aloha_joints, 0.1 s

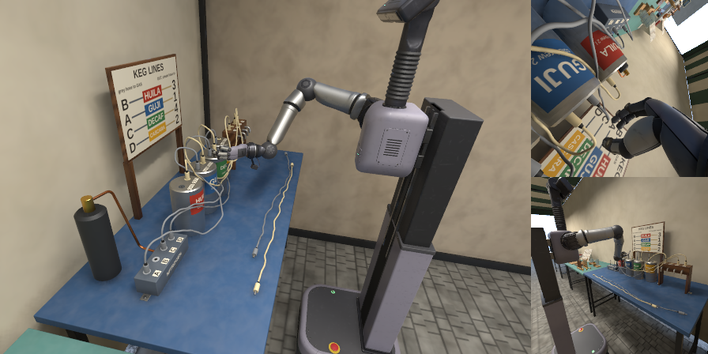R joints 104 27 36 99 -38 60 -114, 635 -48 265, 98 -20 1, 20 98 8, 24, tips 13 21 105, 20 57 105, 6 58 105, -8 33 56. Torso joints 809. Base. Camera 286 930 726, 14 -87 -48, -98 -18 5
[1.817, 0.470, 0.635, 1.731, -0.661, 1.055, -1.993, 0.30, 0.013, 0.021, 0.105, 0.020, 0.057, 0.105, 0.006, 0.058, 0.105, -0.008, 0.033, 0.056, 0.809, 0.000, 0.000, 0.000]

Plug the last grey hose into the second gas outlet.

[1.870, 0.495, 0.632, 1.821, -0.630, 1.075, -2.037, 0.30, 0.013, 0.021, 0.105, 0.020, 0.058, 0.105, 0.005, 0.058, 0.105, -0.008, 0.033, 0.055, 0.809, 0.000, 0.000, 0.000]
